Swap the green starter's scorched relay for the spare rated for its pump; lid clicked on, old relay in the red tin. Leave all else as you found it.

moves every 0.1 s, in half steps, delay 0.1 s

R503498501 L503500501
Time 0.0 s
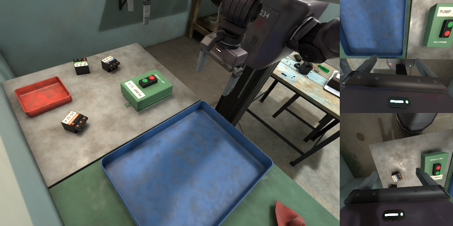C551 R478591437500600500559500419110e518515501 L544596356500600500441500581110e615518334

B502499505
B509498519
B517496536
B524494551
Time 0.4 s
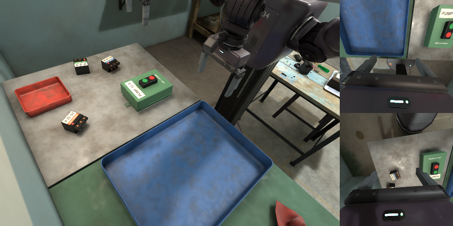C551 R475591429500600499563499422110e511515494 L546596352500600500437500578110e617518333

B528493560
B530492563
B528493560
B523494552
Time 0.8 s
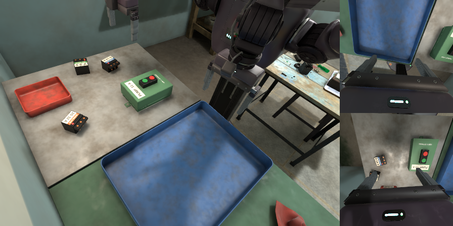C551 R467592397501600500576500435110e492515469 L551596335501600500424500564110e626518330

B517496538
B509498521
hold
hold
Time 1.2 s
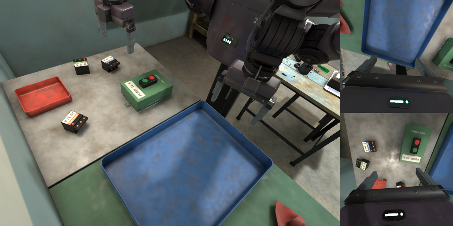C551 R467591384500600500581500442110e486515459 L555596328500600500419500558110e630518330

hold
hold
hold
L501500497
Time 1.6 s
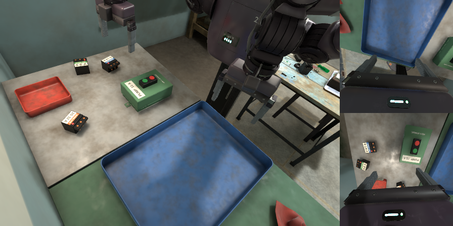C551 R467591385500600500581500441110e486515459 L555596329500600500419500559110e630518330

hold
hold
hold
hold
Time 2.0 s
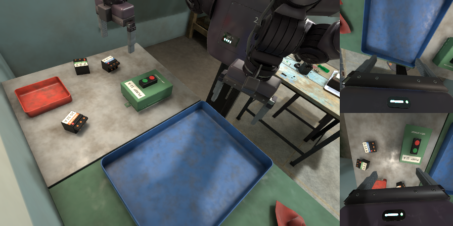C551 R467591385500600500581500441110e486515459 L555596329500600500419500559110e630518330

R490510508503468503500 L481502518499518503500e483486513
R477522519507436508500 L459504537500536506500e471480520
R471528524508426510500 L442506555501550508500e459486516
R473526523507426508464 L431508565499560509479e446500506
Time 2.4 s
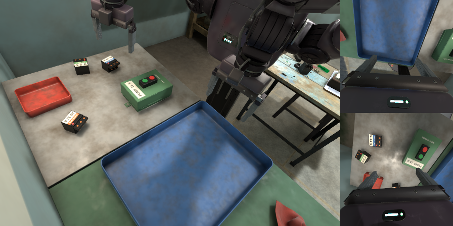C551 R463595388495600503597505476110e487514458 L547597336497600501435497576110e625515333

R472526522508424510500 L425508567500564511500
R472526522508422510500 L423508568500564511500
R473526519508424510500e489510511 L426508569500566511500
R473526519508424510500e482518515 L426508569501566513500
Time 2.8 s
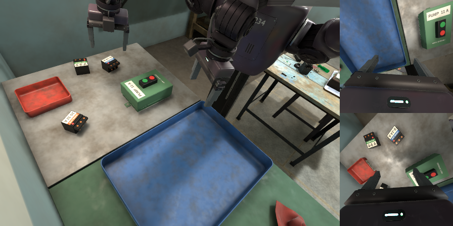C551 R456602393486599504593512534079e487514461 L530599351491600504480495598089e611515336

R473526519508424510500 L424508570501566513500
R475524518508424510500 L426508569500564511500e437502531
R475524518508424510500e483524528 L428506568500564511500e437502537
R475524518508424510500e481530533 L428506568501564513500e438506539
